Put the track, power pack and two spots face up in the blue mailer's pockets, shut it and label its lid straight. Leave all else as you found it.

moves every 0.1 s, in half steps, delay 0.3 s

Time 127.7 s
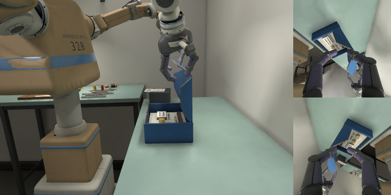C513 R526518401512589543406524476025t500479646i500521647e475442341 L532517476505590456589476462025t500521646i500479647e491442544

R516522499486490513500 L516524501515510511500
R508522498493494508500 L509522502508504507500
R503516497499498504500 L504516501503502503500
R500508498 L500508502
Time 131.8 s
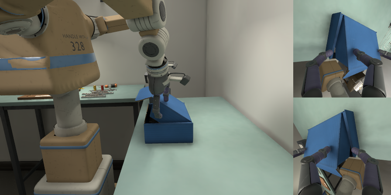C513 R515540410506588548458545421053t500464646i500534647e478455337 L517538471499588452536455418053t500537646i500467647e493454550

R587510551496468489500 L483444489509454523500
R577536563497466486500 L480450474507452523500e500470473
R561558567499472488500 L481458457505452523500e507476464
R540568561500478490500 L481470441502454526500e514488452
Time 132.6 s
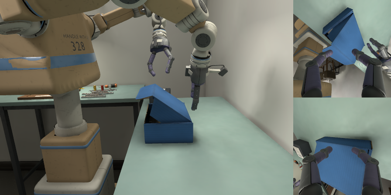C513 R541548429496591542486541410051t500466646i500534647e492465379 L514521462495591459586483453051t500535646i500467647e494443539

R497506503500500498500 L475512442503464522500
L480508463501474516500
L483506479502482510500
L492500491
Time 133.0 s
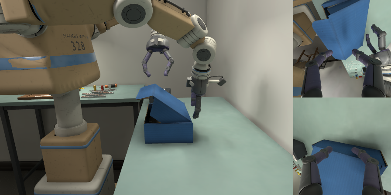C513 R543555433496591541490540409051t500466646i500534647e492469384 L509522447491590458598502482051t500535646i500467647e498446527

L495498497
L498498498500500500500
hold
hold
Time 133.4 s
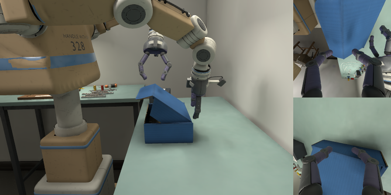C513 R542555433497591541490540409051t500466646i500534647e492469384 L507523443490590459599508493051t500535646i500467647e499448524

hold
hold
R495498497
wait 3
R492504500t500501500i500499500 L494502501
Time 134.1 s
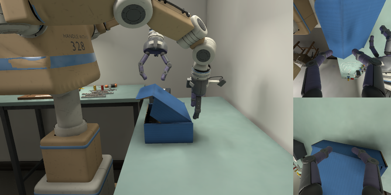C513 R542555433497591541490540409051t500466646i500534647e492469384 L507523442489590459599508493051t500535646i500467647e499448524

R490512500 L492510502
R488524503500498500500 L488522501500498498500
R486530503 L484530499499498496500
R484530503500498500500 L482534500498498492500
R484526501 L482534502498500490500
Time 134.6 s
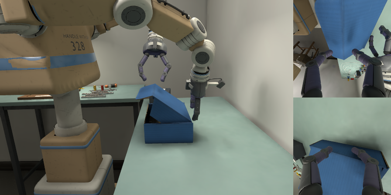C513 R541558433496591541490540409050t500466646i500533647e492471384 L506526443490590458599508493051t500535646i500467647e499449524

R487516499 L488530503499500484500
R491508498 L496522501500500480500
L506514499499500476500
R494500499i500501500 L514512497499500476500
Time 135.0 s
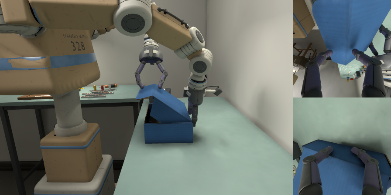C513 R539564434496591541491540409049t500466646i500532647e492474384 L503533443497590457600501494051t500535646i500467647e500453525

L518514498498498482500
Ri500502500 L518516498499498488500
L518520498500500492500i500504500
L514524499501500494500i500506500
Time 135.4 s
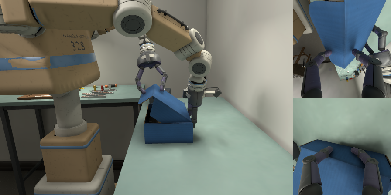C513 R539564434496591541491540409049t500466646i500532646e492475384 L506536443510590457599486494055t500535646i500463647e501454524

Ri500503500 L508530498499500488500
L500532500498500480500i500508499
L490534500498500472500i500509499e504518481
Ri500503501 L484534501497498468500e504520472
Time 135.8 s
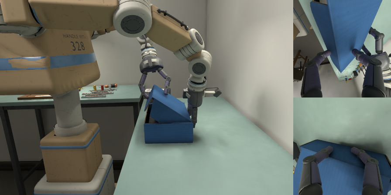C513 R539564434496591541491540409049t500466646i500532646e492475384 L509541442515589457598480494056t500535646i500462647e501458523

L484530501498498474500i500509499e505526474
Ri500503501 L484522501499500484500i500509500
L484516501502500498500i500509500
L482512500502500510500
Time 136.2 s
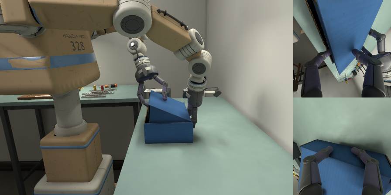C513 R539564434496591541491540409049t500467646i500532646e492475384 L507548443531584455593463495053t500535646i500465646e502462519

L482508500503500522500
L482510500502500526500t500497500
Ri500503500 L484512501502500528500t500495499i500504499
L488514501502500526500t500493499
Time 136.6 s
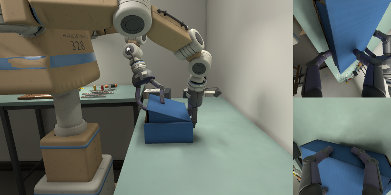C513 R539564434496591541491540409050t500467646i500533647e492475384 L504551443525586456595469494052t500539646i500470647e503464518

L492512500501500524500t500492499i500497500
L494512499500502520500t500493499i500495500
Ri500501500 L496510499501502516500t500493499i500494500
L496508501501500512500i500496500
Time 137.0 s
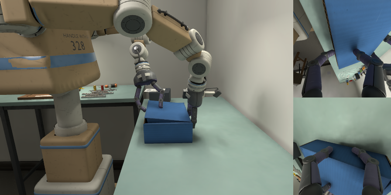C513 R539564434496591541491540409051t500467646i500534647e492475384 L502554443513589457598484495047t500536646i500473646e503466521

Lt500495500
Ri500499500 L494504501t500496500
hold
Lt500498500
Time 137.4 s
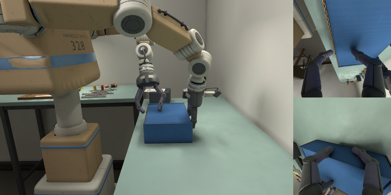C513 R539564434496591541491540409051t500467646i500534647e492475384 L503555443506590457599491494049t500532645i500467646e503468522

L494502499
hold
R496496499t500505500i500495500 L494500499t500493500i500505500
R498488498 L494494501t500488500i500511500
R500474500t500505500i500495500 L495486505500502502500i500511500
R502454502500500498500t500505500i500495500 L501472522497502495500t500493500i500511500
R498436502498500498500t500505500i500494500 L508462545493504485500t500496500i500504500
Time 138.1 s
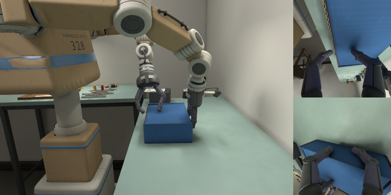C513 R539564434496591541491540409047t500469646i500533647e492474384 L502555443506590457599491494045t500531646i500469646e503468522

R488418509493500497500t500505500 L510460576490508472500i500504500e480480598
R473410518491500496500t500505500i500494500 L509464598486512462500t500497499i500504499e463492633
R459414527487498495500t500505500i500494500e491432504 L503472616482514457500t500491497i500513496
R453428529487498495500t500505500i500494500e488444513 L493480620482518457500t500497499i500503499
